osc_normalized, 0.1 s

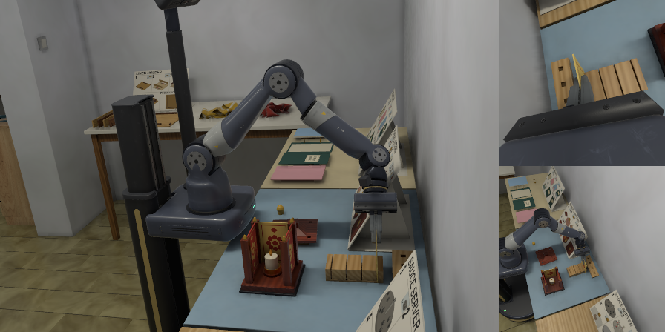R 598 -168 112, 6 -63 -78, -100 -7 -2, 2. Base. Camera 695 -1394 777, -31 89 -34, 95 30 -10

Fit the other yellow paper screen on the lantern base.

[-0.001, -0.004, 0.063, 0.000, 0.000, 0.000, 0.99, 0.000, 0.000, 0.000]
